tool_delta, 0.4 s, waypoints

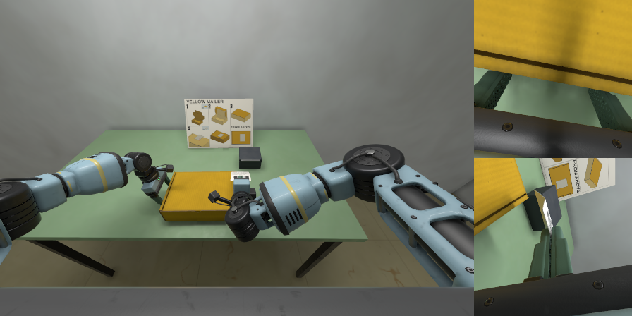R 14 452 383, 0 34 94, 0 -94 34, 0. L -314 599 420, 24 97 0, 0 0 -100, 90. Base. Head 0 42. Camera 1440, 0 67 74, 100 0 0

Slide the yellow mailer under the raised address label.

R500499500 L559500515 B500500500
